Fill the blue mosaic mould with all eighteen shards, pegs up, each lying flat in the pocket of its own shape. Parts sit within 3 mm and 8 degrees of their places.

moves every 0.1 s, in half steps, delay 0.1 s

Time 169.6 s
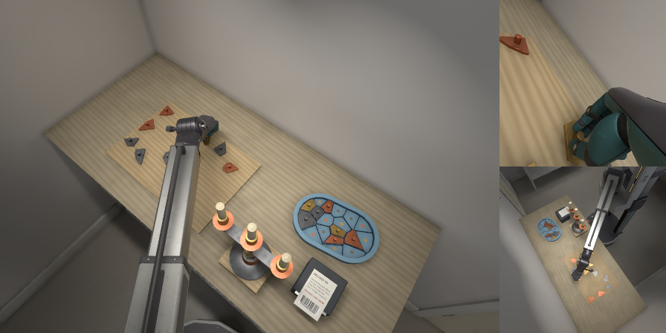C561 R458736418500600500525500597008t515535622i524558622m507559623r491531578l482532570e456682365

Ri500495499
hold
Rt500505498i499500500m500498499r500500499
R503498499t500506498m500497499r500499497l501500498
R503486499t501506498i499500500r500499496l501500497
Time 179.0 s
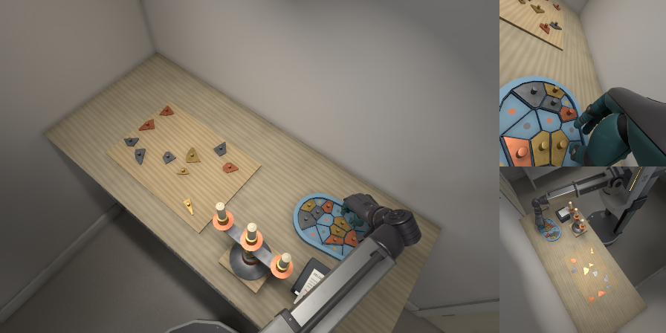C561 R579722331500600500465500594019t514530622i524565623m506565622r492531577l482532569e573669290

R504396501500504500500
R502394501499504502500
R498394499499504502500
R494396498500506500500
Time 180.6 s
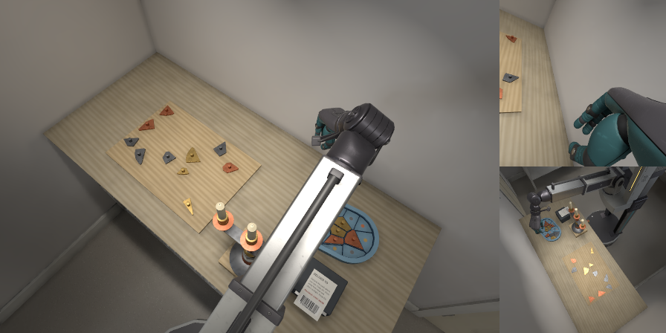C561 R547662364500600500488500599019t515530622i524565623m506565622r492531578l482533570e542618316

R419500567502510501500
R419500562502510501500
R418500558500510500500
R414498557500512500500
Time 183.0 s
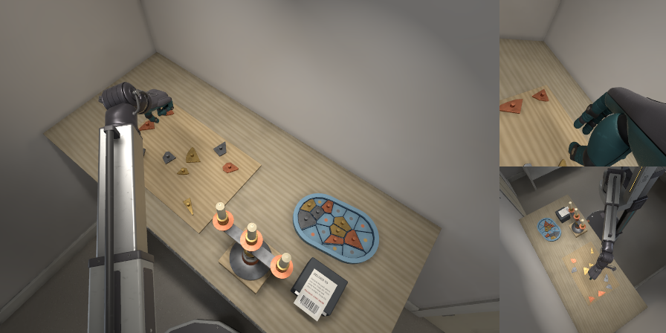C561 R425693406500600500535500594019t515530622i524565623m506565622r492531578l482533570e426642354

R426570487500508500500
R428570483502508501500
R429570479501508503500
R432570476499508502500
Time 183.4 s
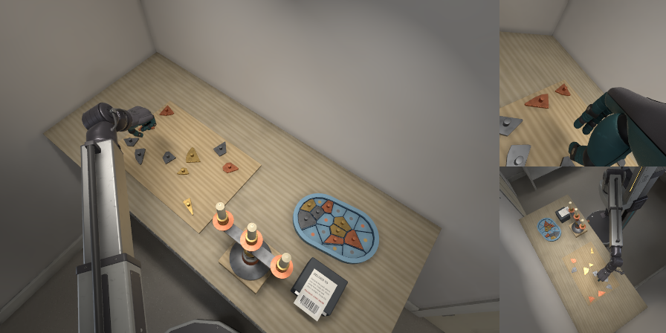C561 R408709403501600500541499591019t515530622i524565623m506565622r492531578l482533570e410656352

R440574479500508500500
R455570482500506500500
R477554488
R492534493
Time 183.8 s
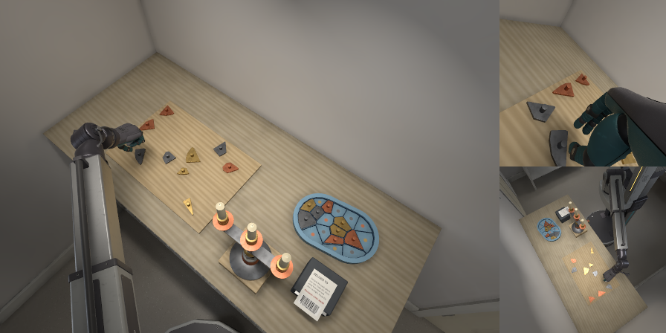C561 R396724398501600500546499589019t515530622i524565623m506565622r492531578l482533570e397670348

R501514498
R502506501
hold
hold
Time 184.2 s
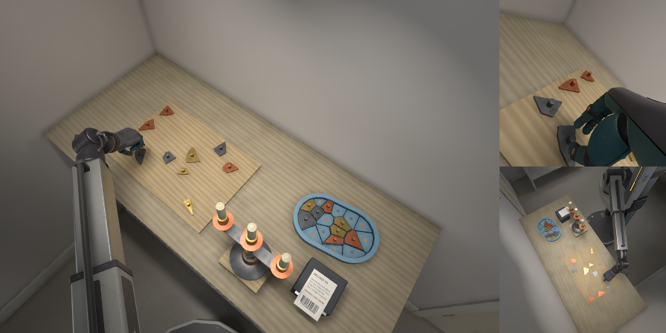C561 R395728398501600500546500589019t515530622i524565623m506565622r492531578l482533570e396675348

R504498499
hold
hold
R504498499
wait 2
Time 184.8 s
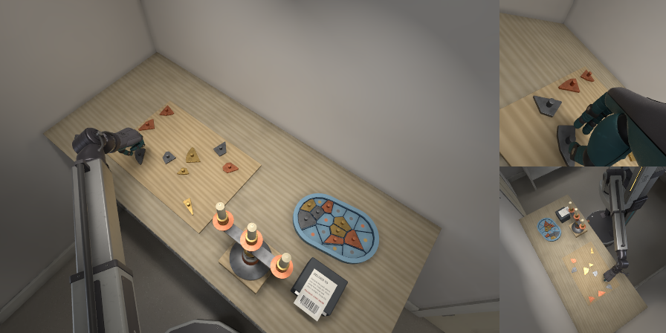C561 R396728398501600500546500589019t515530622i524565623m506565622r492531578l482533570e396675348

R504500501
R507508505
R509518505499500502500
R509526505
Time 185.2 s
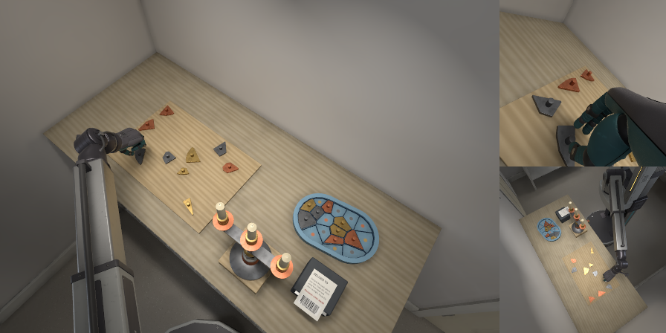C561 R396729398501600500546500589019t515530622i524565623m506565622r492531578l482533570e396675348

R507530505
R504524501
R503516499
R503508499
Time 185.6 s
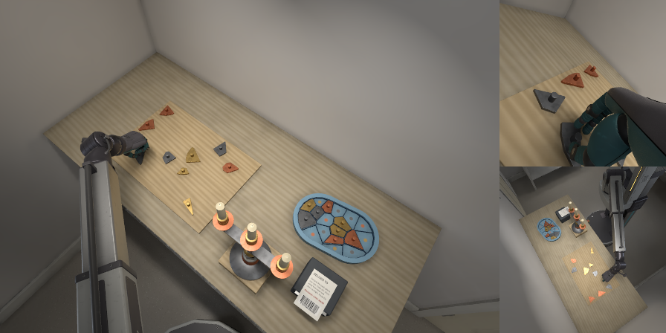C561 R397735399500600500546500589019t515530622i524565623m506565622r492531578l482533570e397681349

R502502501
hold
Rt500504499i500496499m501498500
Rt500506500i500494499m501496500
Ri500495499
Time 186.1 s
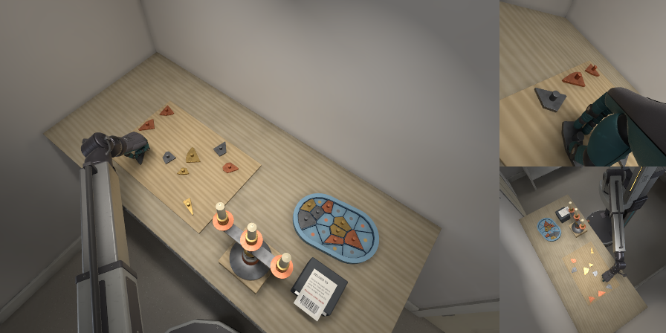C561 R397736399500600500546500589018t515531622i524564623m506565622r492531578l482533570e397682349

Rt500504500i500498500m500496500
Rt500504500i500499500m500496500
Rt500504500m500496500
Rt499500500i500497499m500496500
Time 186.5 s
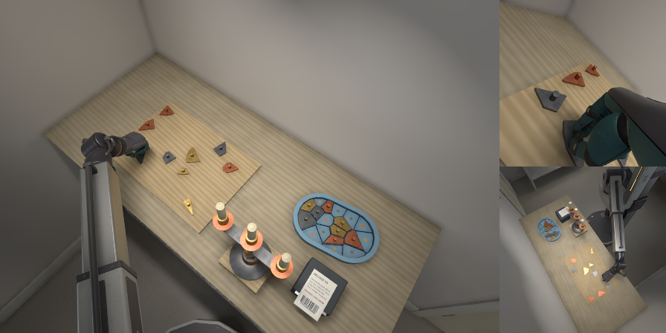C561 R397736399500600500546500589008t515536622i524559622m507560623r492531578l482533570e397682349

Ri500495499m500501500
Rt500499499
Rt500504498i500506501m499498499
Rt501507498i499506501m499496499r500500497l501499498
Ri499504501r500499496l501499497
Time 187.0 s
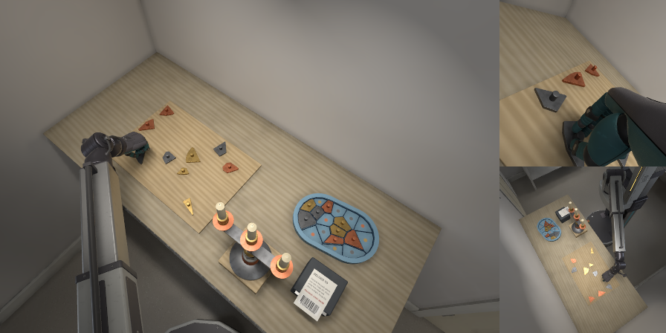C561 R397736399500600500546500589008t515536622i524557622m507560623r492531578l482533570e397682349

Rm500496499r500499496l501499496
Rt499503499r500499496
Rl501500498
Rr500500497
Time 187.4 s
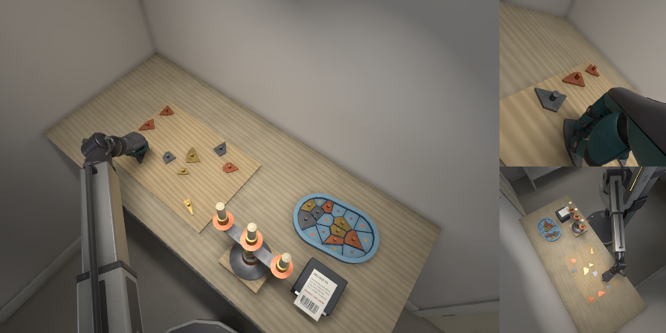C561 R397736399500600500546500589006t516539622i523561623m506559623r492530575l482531567e397682349

hold
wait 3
R500500500
hold
R503498499
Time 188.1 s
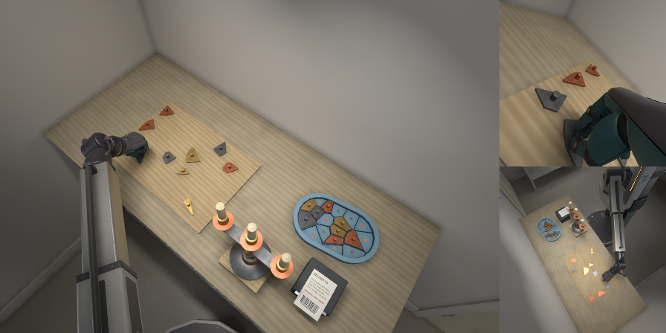C561 R397736399500600500546500589006t516538622i523561623m506558623r492530572l483531565e397682349

hold
R502496501
R502484501
R504466501
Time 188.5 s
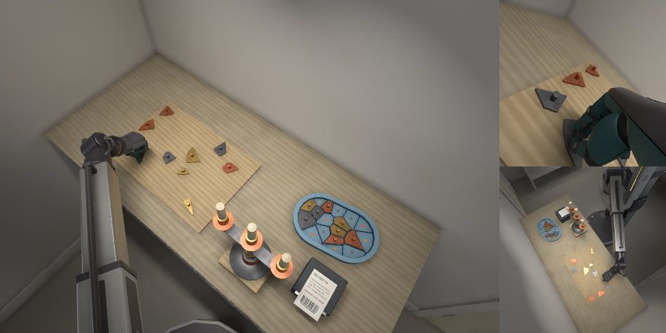C561 R397735399500600500546500589006t516538622i523561623m506558623r492530572l483531565e397682349

R509438503
R515412505500498500500
R526402511500496500500
R538400518500494500500
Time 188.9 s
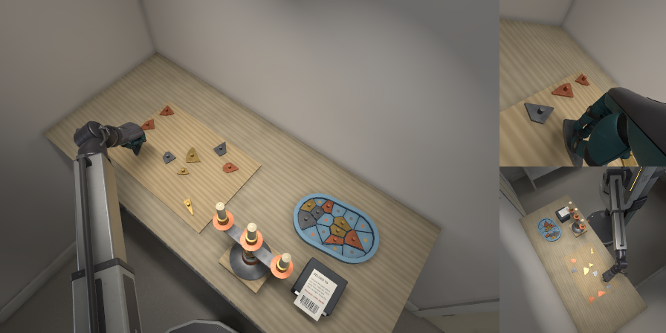C561 R399720400500600500545500589006t516538622i523561623m506558623r492530572l483531565e399670350

R545400518500492500500
R546400514500492500500
R548402508500494500500
R547402506500494500500
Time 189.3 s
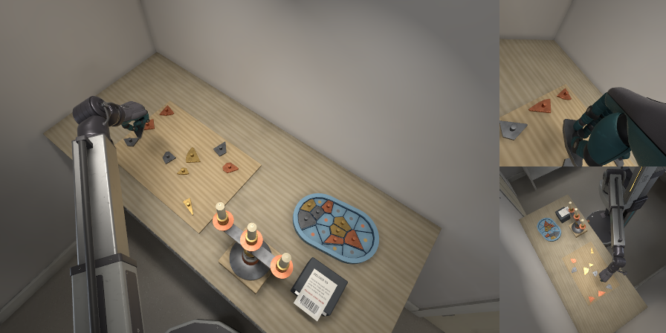C561 R408698404500600500540500592006t516538622i523561623m506558623r492530572l483531565e407651352

R548402502500492500500
R551402501500492500500
R552406497500494500500
R555406494500492500500
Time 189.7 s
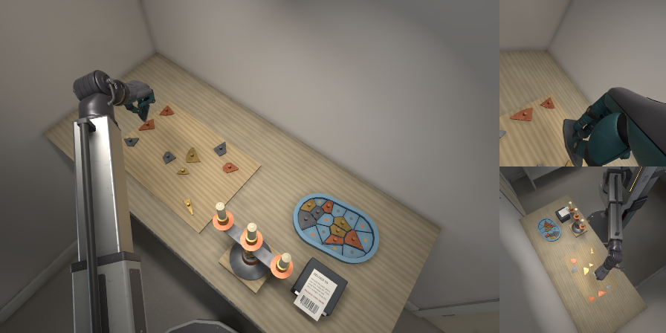C561 R418677404500600500535500594006t516538622i523561623m506558623r492530572l483531565e417633353

R561412490500492500500
R569418490500492500500
R581428493500490500500
R591444494500488500500
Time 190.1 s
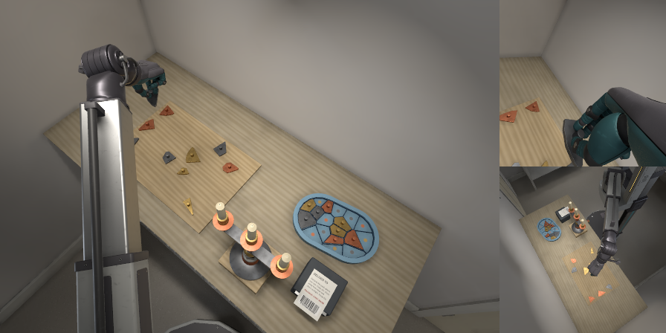C561 R430660403500600500530500596006t516538622i523561623m506558623r492530572l483531565e430616351

R601462495500488500500
R608476496500488500500
R608488494500488500500
R610492490500488500500
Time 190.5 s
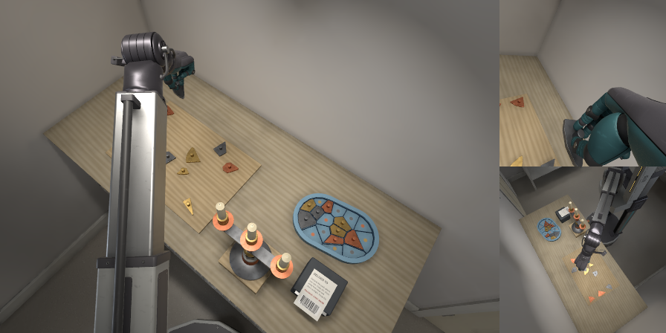C561 R454651402500600500519500598006t516538622i523561623m506558623r492530572l483531565e450608350

R611496486500488500500
R612498484500488500500
R609500479500488500500
R607500474500488500500
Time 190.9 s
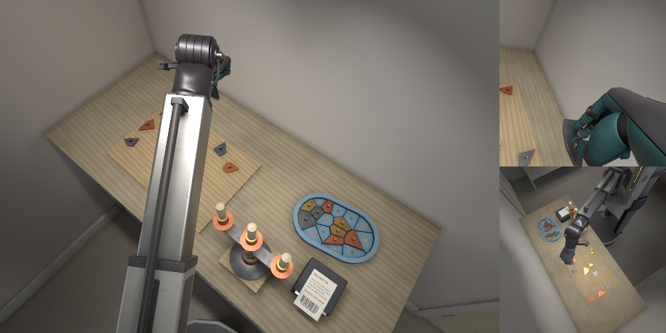C561 R478650399500600500509500600006t516538622i523561623m506558623r492530572l483531565e473607347

R604498469500490500500
R604498464500490500500
R603500460500488500500
R601500455500488500500
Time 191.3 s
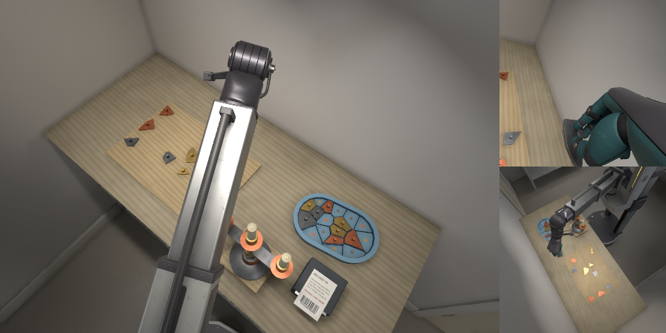C561 R500650392500600500501500600006t516538622i523561623m506558623r492530572l483531565e495607342

R598500452500488500500
R596498449500488500500
R594498444498488499500
R591500439498488499500
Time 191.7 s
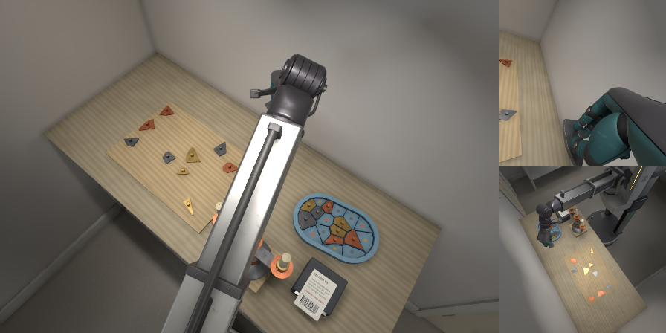C561 R522650381500600500491500600006t516538622i523561623m506558623r492530572l483531565e516608333

R588500436500488500500
R588500431500488500500
R585500428498490499500
R581502427498490499500
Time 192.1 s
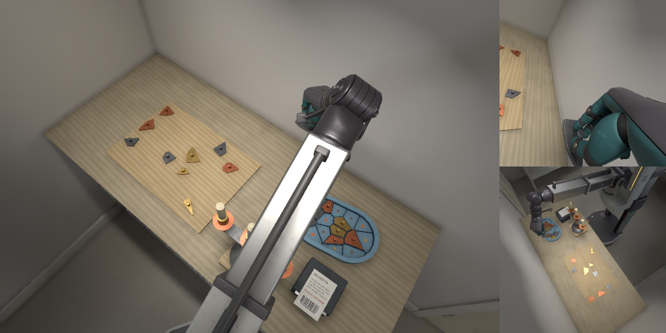C561 R541650367500600500482499598006t516538622i523561623m506558623r492530572l483531565e535608322

R579506426500488500500
R578512424500488500500
R575524427498490499500
R573540432498490499500
